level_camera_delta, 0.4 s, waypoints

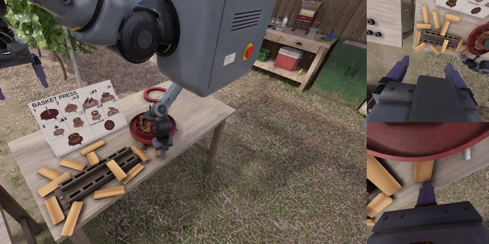R -48 806 686, -1 100 1, 90 1 44, 0. L -432 306 476, 0 100 0, 68 0 73, 94. Base. Camera 1610, 5 63 77, 100 -8 0

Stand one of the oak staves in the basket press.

R504503476499500500500 L500500499 B500500500
